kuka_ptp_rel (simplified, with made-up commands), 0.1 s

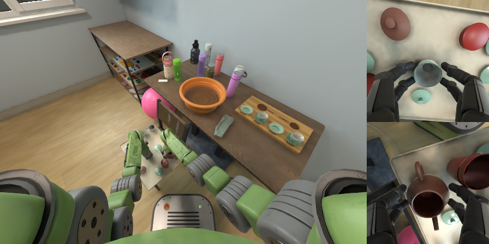R joints -37 22 21 30 155 87 73, 472 92 497, 0 0 -100, -47 89 0, 85, tips 19 -51 146, 18 50 147, -18 51 147, -18 -51 146. L joints 12 -6 38 48 151 95 6, 468 283 492, 0 0 -100, 68 73 0, 52, tips 19 34 146, 18 -34 146, -18 -34 146, -18 34 146. Torso joints 540. Base. Head 0 53. Camera 107 1 1378, 60 0 -80, 0 -100 0

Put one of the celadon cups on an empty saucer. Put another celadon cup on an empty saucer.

R: GRIP(80.2)
R: SET_thumb({thumb_x 0.0, thumb_y 6.5, thumb_z 0.1})
R: SET_index({index_x 0.0, index_y -2.3, index_z 0.0})
R: SET_middle({middle_x 0.0, middle_y -3.3, middle_z 0.0})
R: SET_ring({ring_x 0.0, ring_y 3.3, ring_z 0.0})
L: GRIP(48.4)
L: SET_thumb({thumb_x 0.0, thumb_y -2.2, thumb_z 0.0})
L: SET_index({index_x 0.0, index_y 3.3, index_z 0.0})
L: SET_middle({middle_x 0.0, middle_y 3.3, middle_z 0.0})
L: SET_ring({ring_x 0.0, ring_y -3.7, ring_z 0.0})
